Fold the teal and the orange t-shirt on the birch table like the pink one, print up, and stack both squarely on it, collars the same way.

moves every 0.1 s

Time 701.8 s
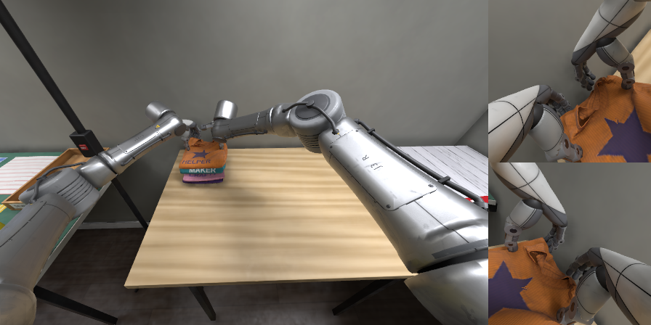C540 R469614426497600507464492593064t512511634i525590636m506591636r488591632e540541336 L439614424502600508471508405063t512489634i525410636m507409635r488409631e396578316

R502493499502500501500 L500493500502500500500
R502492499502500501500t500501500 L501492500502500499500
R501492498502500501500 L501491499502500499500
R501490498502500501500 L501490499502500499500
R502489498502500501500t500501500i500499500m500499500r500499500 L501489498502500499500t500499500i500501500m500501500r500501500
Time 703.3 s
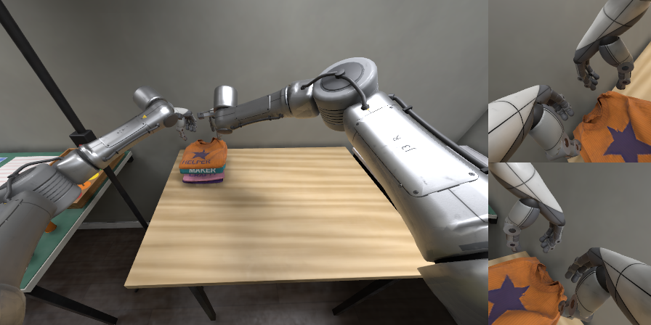C540 R469598420496599512464487592045t514522634i525581635m506583635r488583632e549527336 L439598419504599513472513405046t513481634i525418635m506418635r489418631e389573313

R503497486499500500500i500496500m500495500r500495500 L500496487499500501500t500497500m500505500r500505500
R503497486t500503500m500499500r500495500 L501496488499500500500t500497500i500504500m500505500r500504500
R503497488499500500500t501511498i500494499m500497499 L501497488499500500500t500497500i500503500r500503500
R502498488t500502500i500498500m500497500e500495499 L500498488t500497500i500504500m500503500r500503500
R502499488499499500500t500501500i500498500m500496500r500498500e500495499 L499499488499500500500t500497500
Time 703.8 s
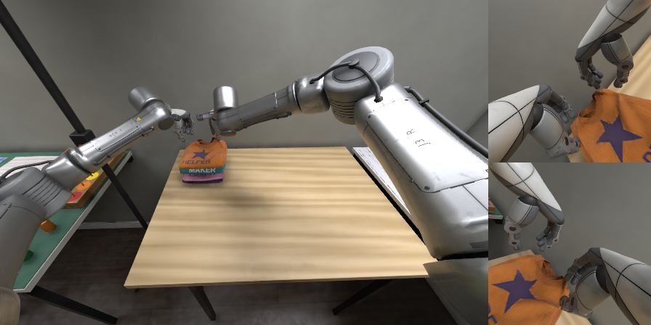C540 R470596413496599511464488592031t515529634i525575635m506576635r488576632e553523335 L439597412503599511472512405034t514476634i525426635m506425635r489425631e385573310

R502499488t499500500m500500501e502498500 L500499488499500500500t500497500
R502499493499500500500t501510498i500495499m500499499e500500500 L501498493t500499500
R502499497t500499500i500501500m501500500e497503501 Lt500493499i500504499m500502499
Rt500505499i500497499m500497499 L501499499t500500501i501500500m500501500
Rt499495501i500501501m500499501 Lt499500500i500500501
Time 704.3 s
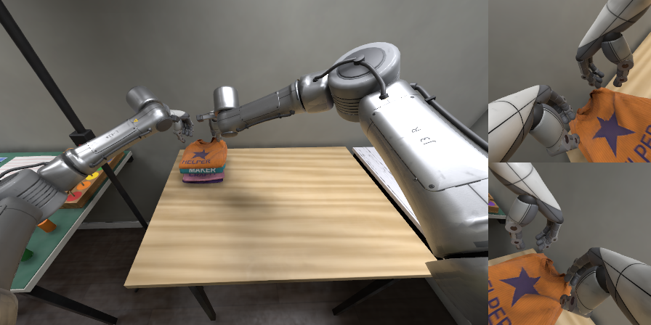C540 R471597411496599510463489592025t516532633i525572634m507574635r488574632e554522335 L439597410503599510472511405029t515472634i525428635m506427635r489425631e383573309

Lt500501501i500498501m500499501
hold
R501500498t500499500m500499500r500499500 L502500499t500499500i500501500m500501500r500501500
R502502499i500499500m500498500 L503502499t500499500i500501500
R502503499499500499500m500499500r500498500 L503503500499500500500t500497500i500502500r500502500
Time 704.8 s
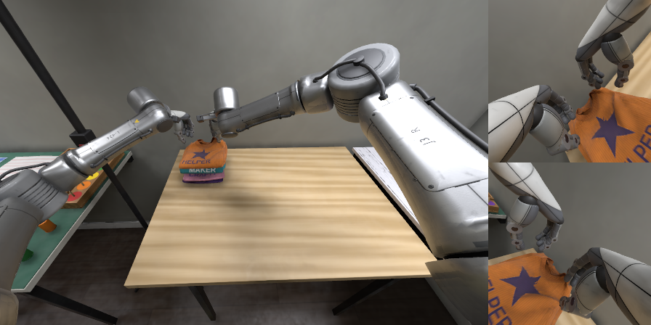C540 R471597411496599509463490593028t515529634i525573636m507573636r488573632e554522335 L439597410503599510472511405028t515472634i525428636m506427635r489426631e384573309

R503504500t500506499i500496499m500498499 L503503500t501493499i500504499m500502500r500502500
R502504500t500500501i500498500m500498500r500498500 L503503500t500498500i500502500m500502500r500503500
R502504500t500499501i500500501m500499500 L503504500499500501500t500495499i500504499
R502505500499500500500t500504499i500497499m500498499r500497500 L503505500t500501500i500501500m500501500
R503506501t500501500i500498500m500499500r500498500 L504505501t500498500i500502500r500502500
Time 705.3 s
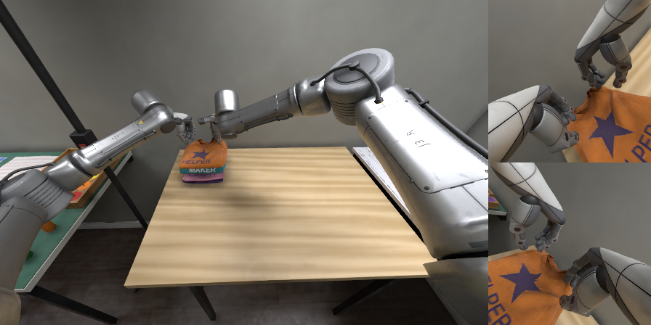C540 R471600412497600508463492593022t516532634i525569635m507570635r488570632e554524335 L440600411502600508472509404020t516467634i525432635m506430635r489430631e385574310

R502506501t501504500i500497500m500496500r500497500 L503506502t500493498i499504499m500503499r500503500
R502506502499500500500t500503500i500498500m500499500 L502506502499500500500t500499500i500501500m500503500
R502507503t500499500i500499500 L502507502m501500500r500503500
R501508503t500502500i500498500m500497500r500498500 L502508503499500501500t500496499i500503499m500501499
R501509504499500499500t500506499i500497499m500498500 L501509505499500501500t500500501i500501500m500502500r500501500
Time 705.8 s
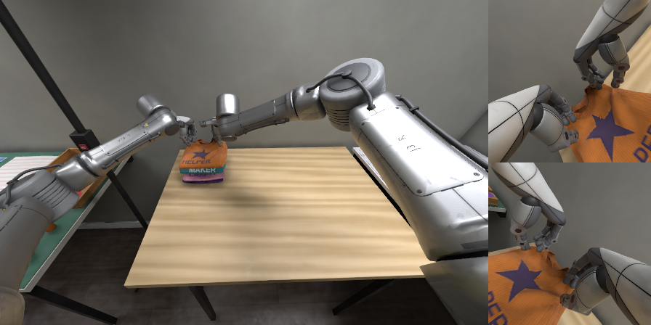C540 R472605414497600506463493593017t516534634i525566635m507567635r489567632e552528336 L441605413502600506472507404013t517462633i525435634m507432634r489434631e387576311

R501510506t500500501i500499500m500500501 L501509507t500497500i500502500m500502500
R501509508t500499500m500501500 L501509509499500500500t500490497i499505499m500504499
R501507509t500507498i499496499m500497499 L501507509t500502501i500499501m500501501
R501505510t500501500i500499500m500498500 L501504510m500500501
R501503510t500498501 L500503511501500500500t499507502
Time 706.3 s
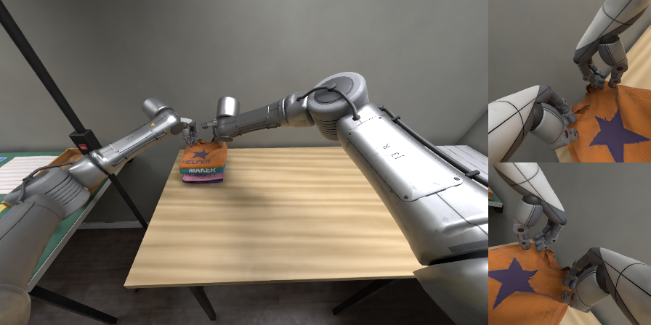C540 R472609419498600505463494593009t517539633i524563635m507565635r489566632e548533337 L441609418502600505472505404011t516462634i524435635m507434635r489434631e392576314

R500502510t499496501i501502501 L500503510502500500500
R501503509502500500500 L500503509
R501504508502500501500i500501500e488510500 L500503509502500500500
R501504508502500501500e489511499 L501503508502500500500
R501503507 L501504507502500500500
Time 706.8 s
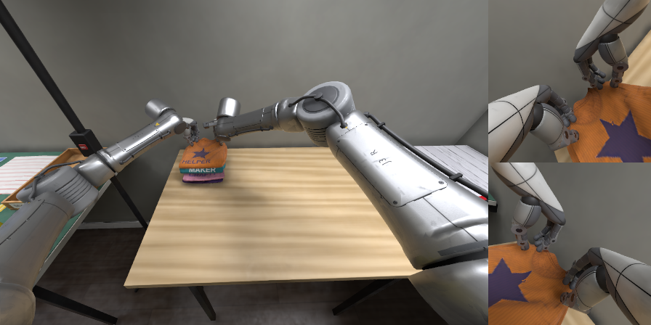C540 R471612425497600507463492593014t516536634i525566635m507566635r489566632e544538336 L440612424502600508471508405014t516465634i525434636m507434635r489434631e395577316

R501505505502501501500 L501504506502500500500
R501504504 L501504504
R501504502502500501500 L501504503502500499500
R501503501 L501503502
R502503500 L500503501
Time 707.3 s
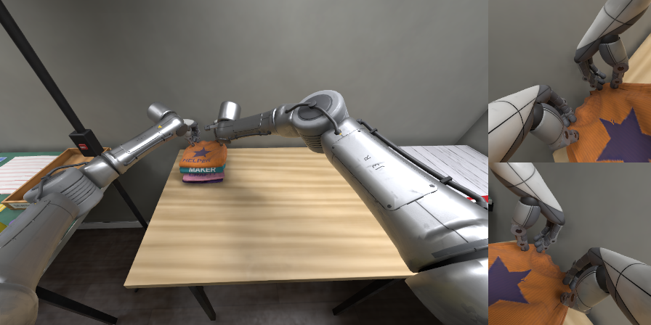C540 R471615428496599510464490593014t516535634i525566635m507566635r489566632e542542336 L440615427503599510471511405014t516465634i525434636m507434635r489434631e397578316

R501503500 L501502501
R501503499 L501502500
L501501499
hold
R501499498
L501499499
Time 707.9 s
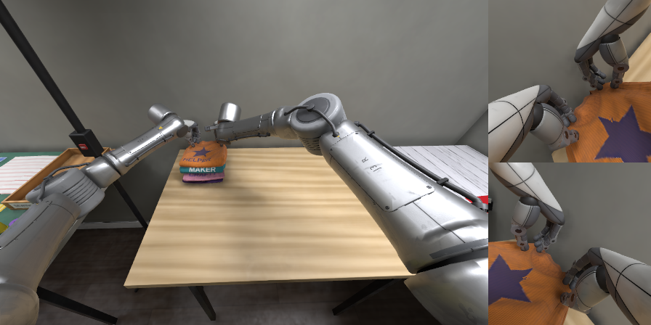C540 R471616429496599510464489593014t516535634i525566635m507566635r489566632e541543336 L440616427503599510471511405014t516465634i525434636m507434635r489434631e398579317

hold
R502498498 L501498499
R502496498 L501495499
R502493499 L501493499
R501492498 L501492499
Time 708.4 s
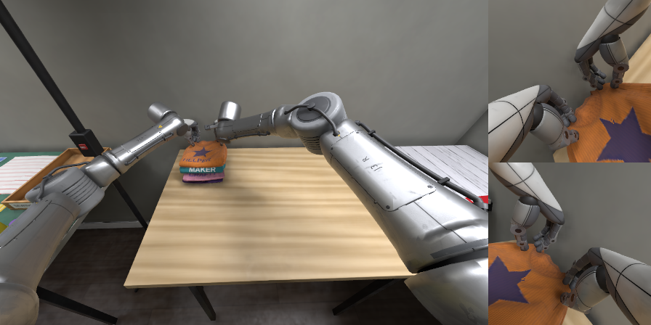C540 R471614429496599510464489593014t516535634i525566635m507566635r489566632e541543336 L440614427503599510471511405014t516465634i525434636m507434635r489434631e398578317

R501491498501500500500 L501491499501500500500
R501491498 L501490499
R502490498 L501489499
R502488497501500500500 L501488499501500500500e501492503
R502485496t500498500i500502500m500502500r500502500 L501486497t500502500i500498500m500498500r500498500
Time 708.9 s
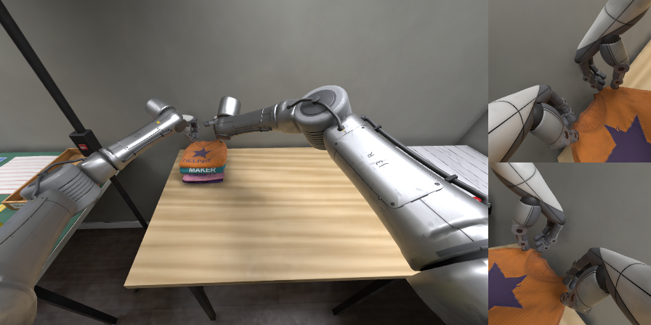C540 R471609429496599511464488592014t516535634i525566635m507566635r489566632e543540336 L440609428503599512472512405014t516465634i525434636m507434635r489434631e397576317

R501482495 L500482495
R500480492t499497500i500503500m500503500r500503500 L500479492t500502500i500498500m500498500r500498500
R500478488t499497500i500503500m500503500r500503500e504483498 L500478488t500503500i500497500m500497500r500497500
R501481484i500503500m500503500r500503500 L500481485
R501487482t499496500i500504500m500504500r500504500 L500486483t499504500i500495500m500495500r500495500
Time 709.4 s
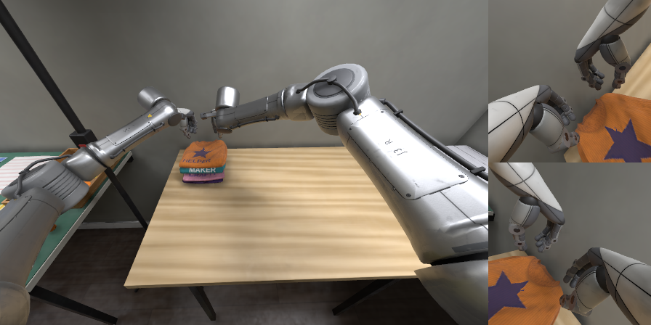C540 R471599423496599512464488592023t515531634i525570635m507570635r488571632e547530336 L440599422503599512472513405023t515469634i525430636m507430635r489429631e392573315

R501492480499500500500t500497500i500502500 L500492481499500500500t500502500i500498500m500498500r500498500
R501495477t499495500i500505500m500505500r500505500 L500495478t499504500i500496500m500496500r500496500
R502495475498500500500t500498500i500502500m500502500r500502500 L500496475498500500500t500502500i500499500m500499500r500499500
R502495473t499496500i500505500m500504500r500504500e510489498 L501495473t499504500i500496500m500496500r500496500
R502497472t500498500i500502500m500502500r500502500e508489498 L501496473t500501500i500499500m500499500r500499500
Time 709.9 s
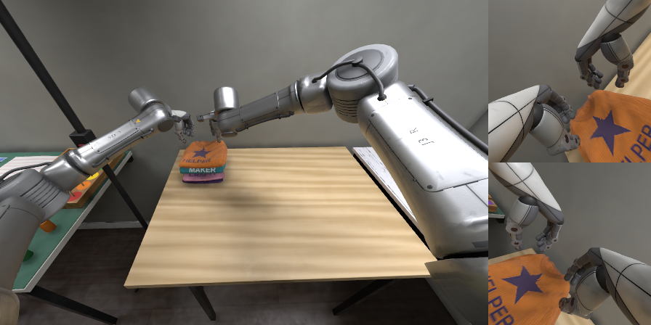C540 R471597412496599510464489593033t515526634i525575635m507575635r488576632e554523335 L440597411503599511472511405031t515473634i525426636m507426635r489425631e384573309

R502498472t499495500i500505500m500505500r500505500 L501497473499500501500t499504500i500496500m500496500r500496500
R502498473499500500500t500498500i500502500m500502500r500502500 L501499473498500501500t500502500i500499500m500499500r500499500
R502499475498500499500t499495500i500504500m500504500r500504500 L502499475t499505500i500496500m500496500r500496500
R502499476t500498500i500501500m500502500r500502500 L501499476t500501500i500499500m500499500r500499500
R501499476t499496500i500504500m500504500r500504500 L501498476499500500500t499504500i500496500m500496500r500496500
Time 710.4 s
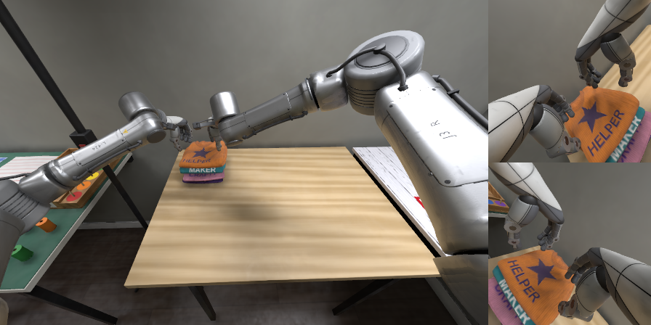C540 R471597398497600509464490593044t514521634i525581635m507581635r488581632e560518334 L440597397502599510472510405040t514477634i525422636m507421636r489421632e377575303

R501499481 L500498481t499505500i500495500m500495500r500495500
R502499491 L501499491
hold
hold
hold
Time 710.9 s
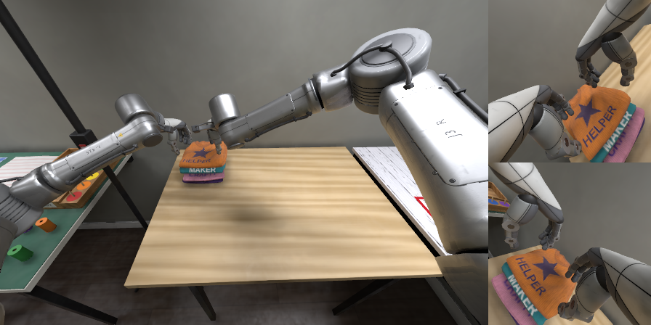C540 R472597394497600508464491593049t513519634i525583635m507583635r488584632e561517334 L440597393502600509472509404049t513482634i525417636m507417636r489416631e375575300

hold
R500498498
Re496499500
hold
hold
hold
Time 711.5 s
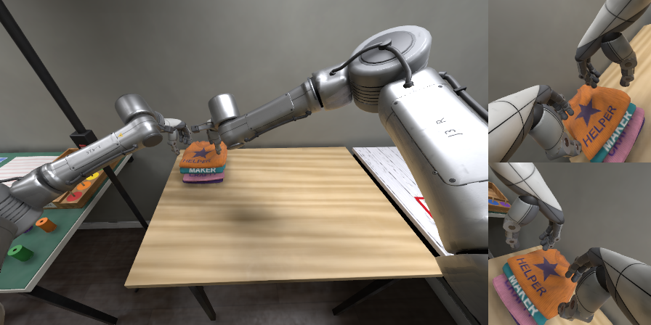C540 R471597394497600508464491593049t513519634i525584635m507583635r488584632e561517334 L440597393502600509472509405049t513482634i525417636m507417636r489416631e375575300

R501501503499500500500 L502501503499500500500
R500504507498500500500 L502503507498500501500
R500506509498500499500 L501505508498500501500t500499500
R500506508498500499500 L501505508498500501500
R500505507498500500500 L501505508498500501500
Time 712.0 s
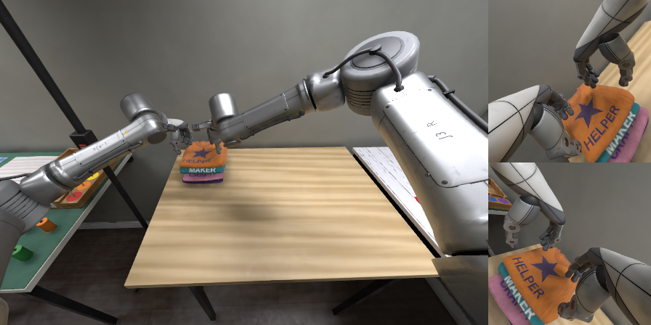C540 R471599397498600505464495593049t513518634i525584635m507583635r488584632e558519334 L440599396501600505472505404049t513482634i525417636m507417636r489416631e378575303

R501505508498500500500i500499500m500499500r500499500 L501505508498500501500i500501500m500501500r500501500
R501507508498500499500 L502507508498500501500
R500508508498500499500t500501500 L502508508498500501500
R500508507497500499500 L501508507497500501500
R500508506497500499500e486507501 L501508506497500501500
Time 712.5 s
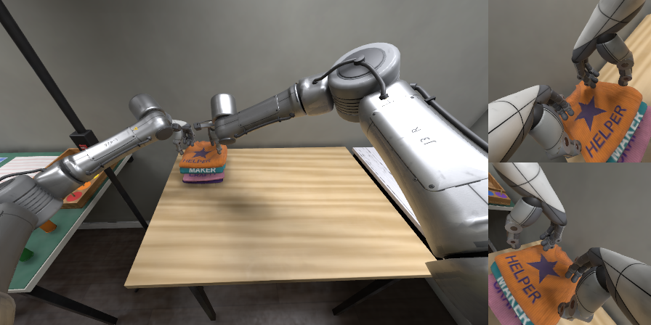C540 R471604402500600500464500593048t513519634i525583635m507583635r488583632e554522335 L440604401500600500471500404048t513481634i525417636m507417636r489417632e382575307

R500510504498500499500 L501509505497500501500
R501510503498500499500 L500510503498500501500e506500505
R501511502498500499500 L501511501498500501500
R501513500499500499500 L501512501
R501513500499500499500 L502513501499500500500
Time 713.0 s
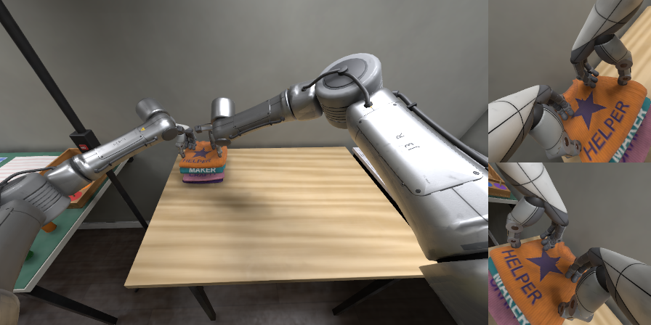C540 R471610404502600495463505593047t513519634i525583635m507583635r488583632e550527336 L440610403499600495471495404048t513481634i525417636m507417636r489417632e384576309

R501512500 L501513500499500501500
R501510499499500500500 L501510499499500501500
R501507498 L501506499
R501504498 L501504498
R501503497500500500500 L501503497
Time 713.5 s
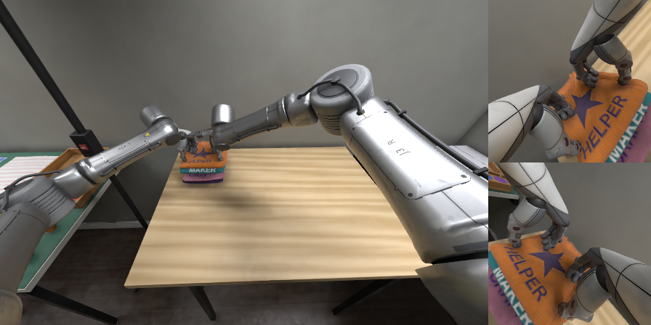C540 R470615404502600494463507593047t513519634i525583635m507583635r488583632e549530336 L440616403498600494471493404048t513481634i525418636m507418636r489417632e385578309

R501502496 L501501496
R501500496 L500500496
R501500496 L500499496
R501500496 L501499496t500499499i500500499
R502499495i500499500 L501499496
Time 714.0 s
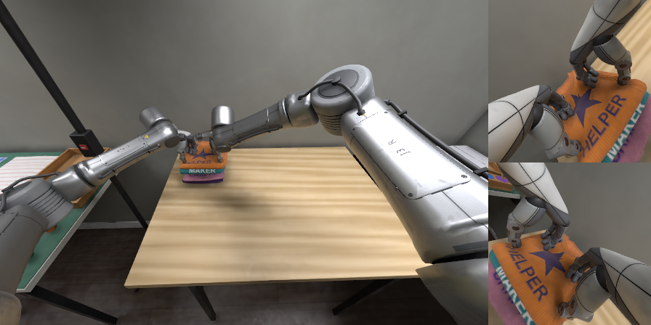C540 R470616403502600494463507593047t513520634i525583635m507583635r488583632e549530336 L440616401498600494471494404047t513480634i525417636m507417636r489417632e384579308

R502499495t500499500 L501499496
R501499496 L501499496t500501500m499500500
R501500496 L501499496i500501500
R501500496 L501499496
R501500496 L501499496m500501499
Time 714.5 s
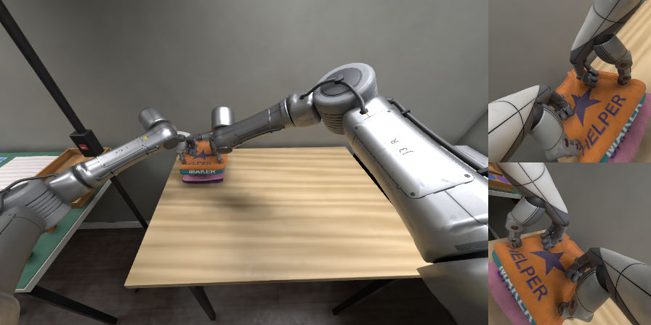C540 R471616401502600494463507593047t513520634i525582635m507583635r488583632e550530336 L440616400498600494471494404047t514480634i525418635m506417636r489417632e383579307

R501499496m499500500
Lt500501501i500501501
Rt500498499 Lt500502501
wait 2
Rt500499500i499499500 Lm501500501
Rt500499501m501499500 Li501500500
hold
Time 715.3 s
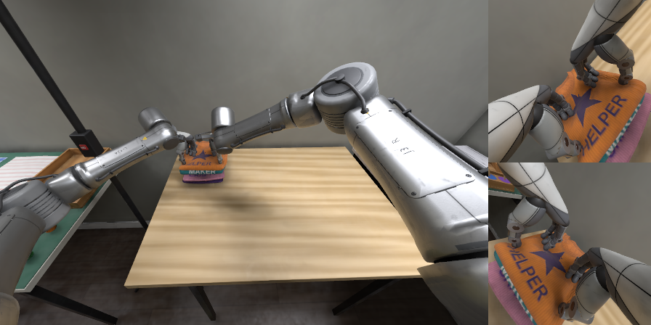C540 R471616401502600494463507593048t513519634i524582635m506582635r488583632e550529336 L440616400498600494471494404048t513482634i525418636m507417636r489417632e383579306

hold
Lt500500499
Ri501500500 Li500500499
Li499500499
Rt500500501
Rm500500499 Lt500499501m499500500
hold
Rm500501500 Lm499500499
Rt500499499
hold
Lm501501500
hold
Lt500501499
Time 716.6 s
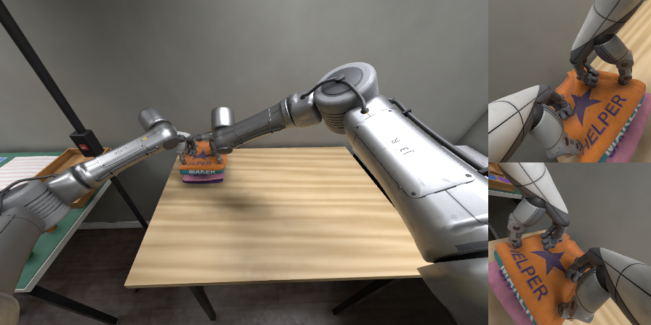C540 R471616401502600494463507593047t513519634i525582635m507583635r488583632e550529336 L440616400498600494471494404047t513481634i525418635m507418635r489417632e383579306

hold
Li501500501
hold
Rm500499501 Lm500500501
Li500501500
Lt500500501
Rm499500500
Lm499500500
Ri499500500
Li499500499
R501499499t500499501 Lm500500499
R501498499m501500499 L501497499
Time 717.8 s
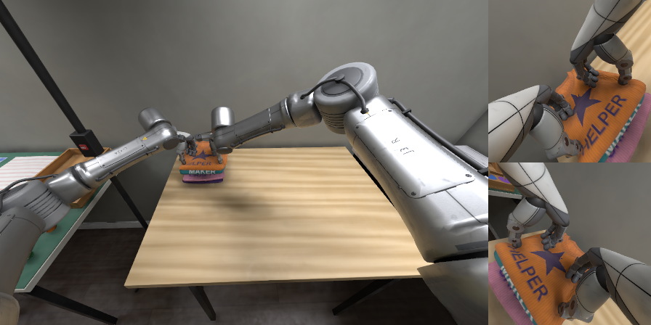C540 R471616401502600493463507593047t513519634i524582635m506582636r488583632e550529336 L440616400498600494471493404047t513481634i524418635m506418635r489417632e383579307

R501496499i501500500 L501495499
R501494499t500499500m501501499 L501493498
R501493498e496496499 L501492498
R501492498501500500500m500500501 L501491499
R501491498 L501491499501500500500
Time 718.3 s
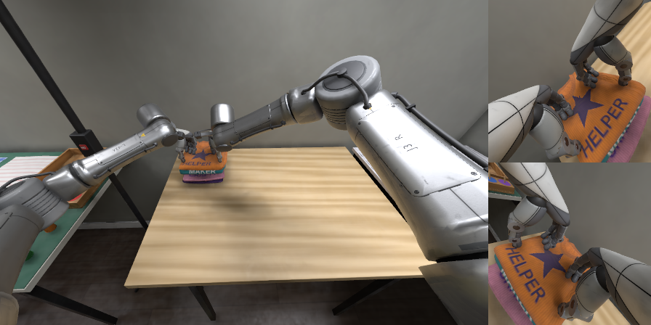C540 R471613400503600494463506593048t513518634i525582635m507583635r488583632e550527336 L440613399498600494471494404047t513481634i524418635m506418635r489417632e383578307

R502490499t500501500 L501490499
R502488499501500501500 L501489499
R502487499 L501487499501500500500
R502485498501501501500t500499500i500501500m500502500r500501500 L501486498t500502500i501498501m500498501r500498500
R503482495503501501500t500497500i500503500m500503500r500503500 L500483496502499499500t500503500i501497501m500497501r500497500
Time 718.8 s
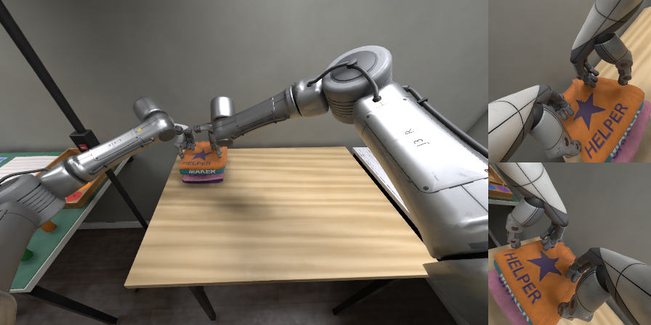C540 R471606400501600496464504593049t513519634i525583635m507583636r488584632e552523335 L440607399498600496472495404049t513482634i525416636m506416635r489416632e382575307

R505478492504501501500t500499500i500501500m500501500r500501500 L501480494504498499500t500502499i500498500m500498500r500498500
R509474489504501502500t499496500i500504500m500503500r500504500e513481495 L501478491504498499500t499504500i500496500m500496500r500496500
R512475486504502502500t500499500i500501500m500501500r500501500e516482495 L501478488504499499500t500501500i500499500m500499500r500499500
R513478485504502501500t499496500i500504500m500504500r500504500e519486495 L501478486504499499500t499504500i500497500m500496500r500496500
R515482484504502501500t500499500i500501500m500501500r500501500e519488495 L502480485504498499500t500501500i500499500m500499500r500499500
